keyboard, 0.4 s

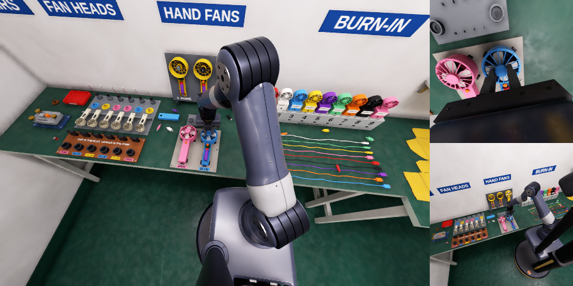R -30 679 454, 0 100 0, 100 0 0, 26. Base. Camera 742, 0 87 50, 100 0 0

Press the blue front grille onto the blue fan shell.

> r5 w1 z15
